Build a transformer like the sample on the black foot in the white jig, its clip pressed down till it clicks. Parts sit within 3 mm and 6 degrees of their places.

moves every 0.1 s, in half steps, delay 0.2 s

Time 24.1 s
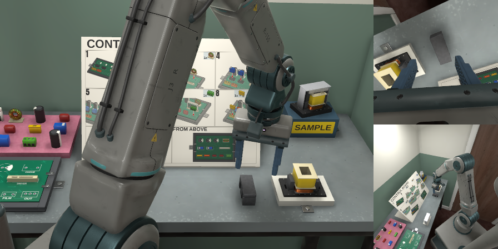C533 R543651439500600500402500521066e505531389

R492524499500470500500
hold
R499502498500496500500
hold
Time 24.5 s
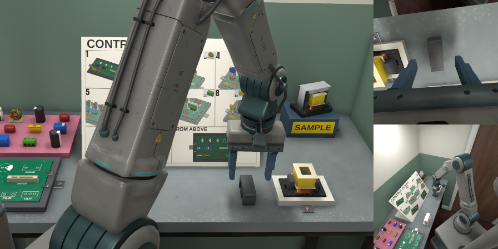C533 R540656439500600500400500497066e507532391

hold
R500508500500500500485
R500518500
R500526500
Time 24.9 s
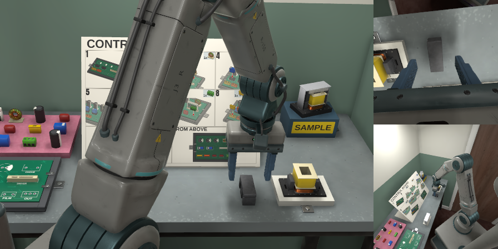C533 R540656438500600500400500496066e507532391

R500526500
R500524500
R500522500
R500514500
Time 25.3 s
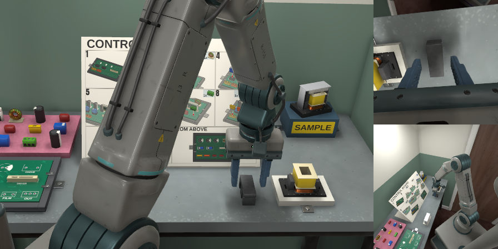C533 R540661438500600500400500496051e509534393

R500506500
hold
hold
R500500500500500500460
R500500500500500500460
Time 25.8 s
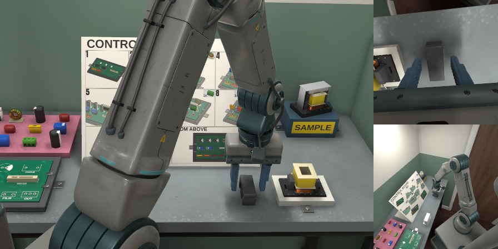C533 R540663438500600500400500496051e510535395

R500500500500500500460
R500500500500500500490
R500492500500504500490
R500476500500512500490
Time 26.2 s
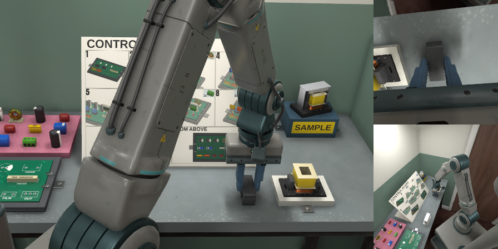C533 R540663438500600500400500496027e510535395

R501462502500522500500
R503458500500532500500
R506458501500538500500
R507460499500540500500
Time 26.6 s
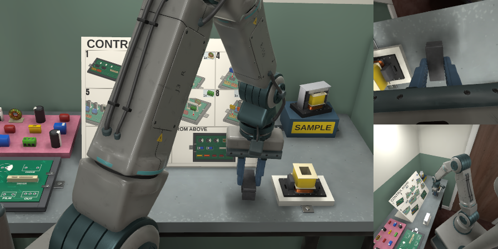C533 R540659438500600500400500507027e508533393

R508460501500540500500
R513462503500540500500
R518462503500542500500
R523466502500542500500
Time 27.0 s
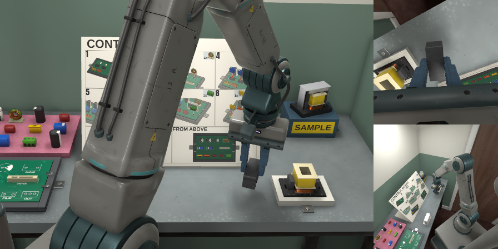C533 R542651439500600500406500534027e504531390

R528470503500540500500
R531476503500540500500
R535480502500540500500
R537486504500540500500
